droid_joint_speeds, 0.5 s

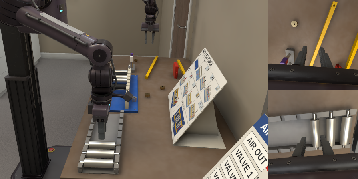R joints 93 83 -119 83 -65 3 -89, 388 -547 61, -1 0 -100, 0 -100 0, 37. L joints 104 42 -129 62 -68 23 21, 584 396 145, 0 0 -100, 100 0 0, 32. Torso joints 833. Base. Camera 492 -1306 573, 0 91 -42, 100 1 3

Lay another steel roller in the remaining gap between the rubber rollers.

[-0.01, 0.00, 0.00, -0.05, 0.00, 0.02, -0.04, 0.66, 0.00, 0.00, 0.00, 0.00, 0.00, 0.00, 0.00, 0.71, 0.000, 0.000, 0.000, 0.000]
